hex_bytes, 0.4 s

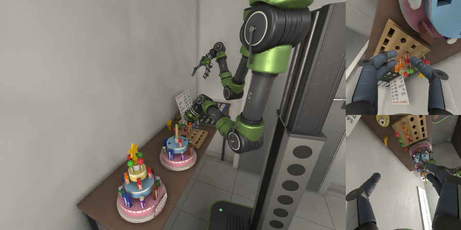R 184 251 1222, -47 79 -40, 65 0 -76, 100, tips 0 -59 146, 12 58 147, -12 58 147. L 90 535 937, -1 93 37, -100 -1 -1, 28, tips 0 23 145, 12 -22 147, -12 -22 147. Base. Camera 1514, -2 42 91, 100 5 0

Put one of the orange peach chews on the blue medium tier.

80080080080080080034B8008008008008008008008008004067F5A3574A87A5F9C74800800800800800800800800800800800800
